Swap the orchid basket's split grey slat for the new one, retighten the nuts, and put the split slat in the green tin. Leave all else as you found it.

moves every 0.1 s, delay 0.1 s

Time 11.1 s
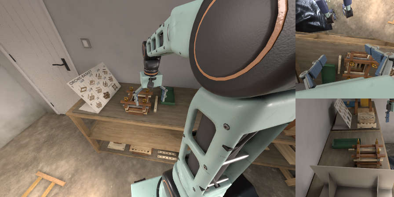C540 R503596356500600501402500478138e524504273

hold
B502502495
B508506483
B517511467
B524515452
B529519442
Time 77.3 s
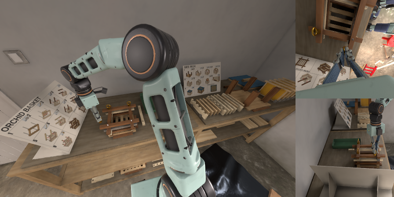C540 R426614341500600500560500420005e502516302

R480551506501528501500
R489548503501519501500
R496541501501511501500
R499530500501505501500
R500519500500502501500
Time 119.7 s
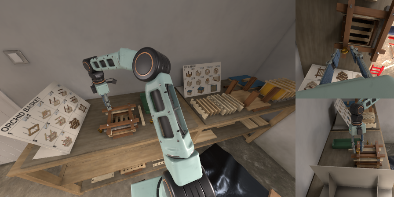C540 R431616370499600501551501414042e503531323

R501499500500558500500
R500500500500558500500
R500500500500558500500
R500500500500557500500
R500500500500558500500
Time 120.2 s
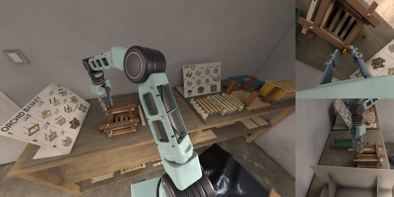C540 R431616370499600501446500416042e498527317

R500500500500558500500
R500500500500557500500
R500500500500558501500e495498494
R500500500500557501500
R501500501500558500500
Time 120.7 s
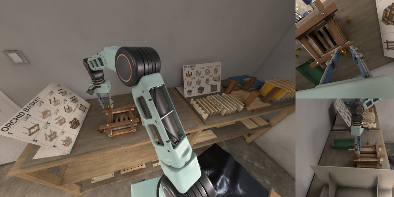C540 R431615371499600501401499510042e494526312

R500500500500558500500
R500500500500558500500
R500500500500558500500
R499500500500558500500
R500500500500558500500
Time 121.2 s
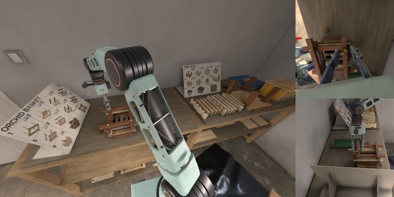C540 R431615371499600500465499594042e489525308

R501500500500558500500
R500500499500554500460
R500500499500533500460
R500500500500511500460
hold
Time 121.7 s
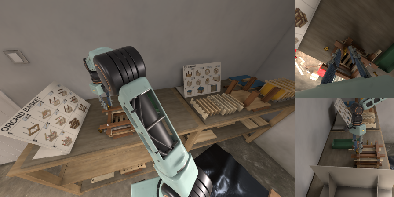C540 R431615370499600500548500588026e485526304

hold
hold
hold
hold
hold
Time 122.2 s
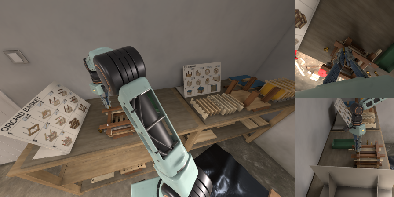C540 R431616370499600500548500588005e485526304

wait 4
R499499500
hold
hold
R499499500500475500500
R499499500500450500500
R499499500500442500500
R499499500500442500500
R499499500500442500500e511499510
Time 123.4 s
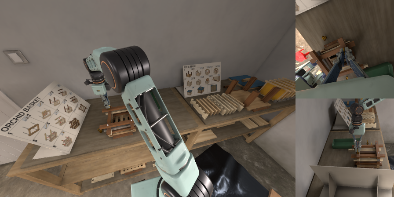C540 R431615370499600500481499598005e487525306

R499499500500441500500
R499499500500441500500
R499499500500441500500
R499499500500441500500
R499499500500441500500
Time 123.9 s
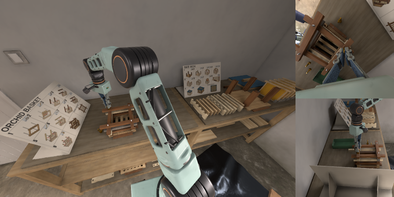C540 R431616370499600500404499527005e492526311

R499499500500441500500
R498499500500441501500
R498499500500441501500
R498499500500441500500
R498499500500442500500
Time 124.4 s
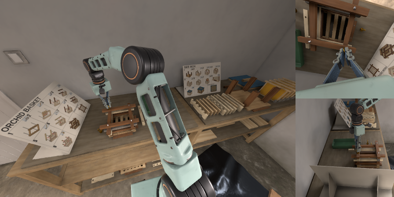C540 R431616370500600500433500425005e497527315

R498499500500442501500e511505511
R498499500500441501500
R498499500500442501500
R498499499500441501500
R498499499500441501500
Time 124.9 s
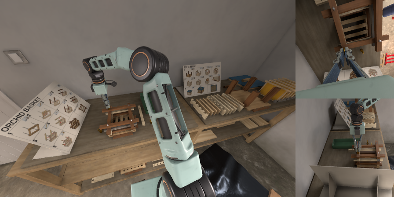C540 R431615371500600501537501407005e502529321

R498499499500442501500
R498499499500441500500
R498499499500441500500
R498499499500442501500e510510513
R498499499500441501500
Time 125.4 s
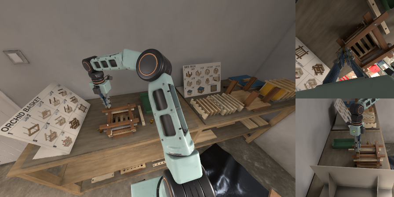C540 R431615371500600501600500491005e506533326

R498499499500445501536
R498499499500466500500
R498499499500487500500
hold
R499499499
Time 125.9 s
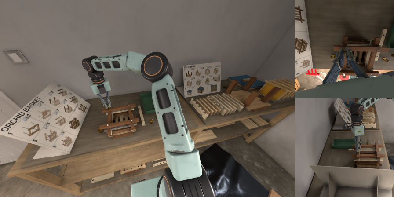C540 R431615371500600501585500552012e509536330

hold
hold
hold
R500500500500504500500
R500500500500525500500
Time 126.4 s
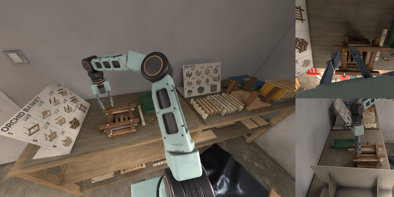C540 R431615370500600501586500552042e509536330

R500500500500546500500
R500500500500556500500
R500500500500558500500
R500500500500557500500
R500500500500558500500
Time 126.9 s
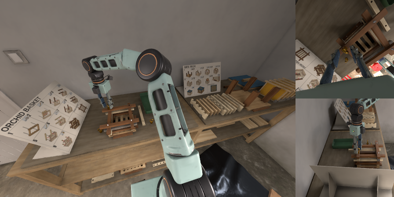C540 R431615370500600500593500463042e505533326

R500500500500557500500e495494492
R500500500500558500500
R500500500500558500500
R500499500500558500500
R501499500500557500500
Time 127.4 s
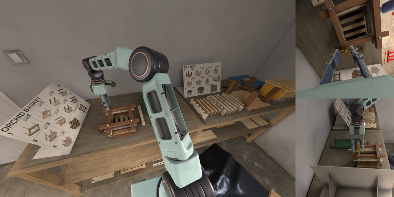C540 R431615370499600500509500400042e501529320

R501500500500558500500
R500501500500557500500
R500500500500558500500
R500499500500557500500
R500500500500558500500
